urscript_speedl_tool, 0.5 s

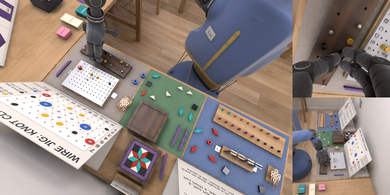R -190 591 413, -17 97 -18, -12 -20 -97, 0, tips 0 -13 177, 15 12 179, -15 8 178. Base. Camera 634, 6 94 34, 100 -6 0

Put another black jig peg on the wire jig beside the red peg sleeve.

speedl(in_tool([-0.025, 0.029, -0.060, -0.02, 0.03, -0.15]), a=5)
rq_move(255)
set_thumb([0.000, 0.007, -0.001])
set_index([0.000, -0.007, -0.001])
set_middle([0.000, -0.007, -0.001])
set_base([0.000, 0.000, 0.000])
